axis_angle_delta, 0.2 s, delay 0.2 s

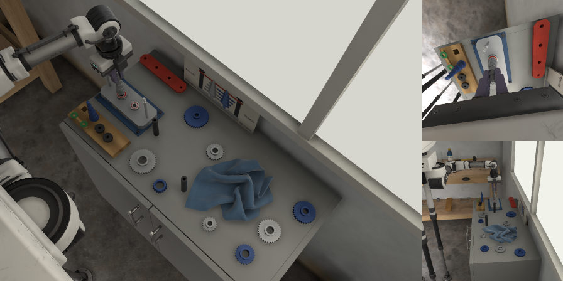R 638 307 135, 0 0 -100, 100 1 0, 12. Base. Camera 292 -294 1081, 37 25 -90, 67 -73 7

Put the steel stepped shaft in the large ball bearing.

position: 0.0 0.1 -0.8; rotation: 0.21 -0.98 0.06 0.1; gripper: 0.0
